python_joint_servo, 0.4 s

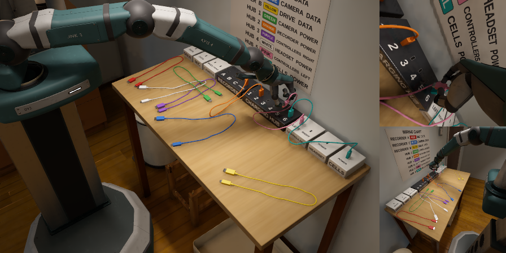R joints -65 80 45 12 -38, 405 709 77, 42 2 -91, -7 100 -1, 5, tips 18 33 106, 19 60 109, 6 45 63. Torso joints 699. Base. Camera 1039 -73 897, -62 39 -68, 56 82 -5
arm.servo_j([-1.129, 1.396, 0.778, 0.215, -0.661])
arm.gripper.move(0.005)
arm.move_thumb(0.018, 0.033, 0.106)
arm.move_index(0.019, 0.060, 0.109)
arm.move_middle(0.006, 0.045, 0.063)
torso.move(0.699)
base.move(0.000, 0.000, 0.000)

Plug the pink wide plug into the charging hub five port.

arm.servo_j([-1.133, 1.448, 0.714, 0.217, -0.662])
arm.gripper.move(0.000)
arm.move_thumb(0.018, 0.037, 0.104)
arm.move_index(0.019, 0.055, 0.106)
